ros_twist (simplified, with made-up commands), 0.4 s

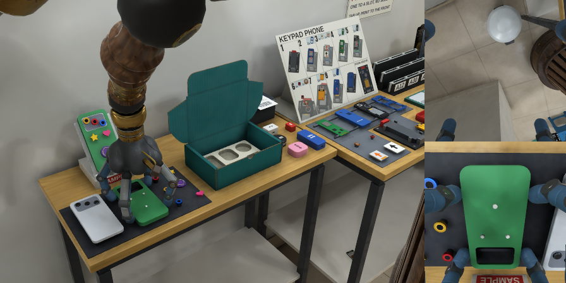R 582 -136 875, -1 0 -100, 93 36 -1, 121, tips 0 -71 179, 70 0 179, 0 70 179, -70 0 179. L 730 241 1122, 0 0 -100, 0 -100 0, 195, tips 0 110 179, 110 0 179, 0 -110 179, -110 0 179. Camera 3 489 1552, 43 -73 -52, -86 -50 0

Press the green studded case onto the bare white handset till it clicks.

right_twist: {linear: {x: -0.001, y: 0.000, z: -0.001}, angular: {x: 0.00, y: 0.00, z: 0.00}}
right_gripper: {position: 0.100}
right_thumb: {thumb_x: 0.000, thumb_y: 0.019, thumb_z: -0.003}
right_index: {index_x: -0.023, index_y: -0.001, index_z: -0.004}
right_middle: {middle_x: -0.001, middle_y: -0.024, middle_z: -0.004}
right_ring: {ring_x: 0.023, ring_y: 0.001, ring_z: -0.004}
left_twist: {linear: {x: -0.001, y: 0.001, z: 0.000}, angular: {x: 0.00, y: 0.00, z: 0.00}}
left_gripper: {position: 0.195}
left_thumb: {thumb_x: 0.000, thumb_y: 0.000, thumb_z: 0.000}
left_index: {index_x: 0.000, index_y: 0.000, index_z: 0.000}
left_middle: {middle_x: 0.000, middle_y: 0.000, middle_z: 0.000}
left_ring: {ring_x: 0.000, ring_y: 0.000, ring_z: 0.000}
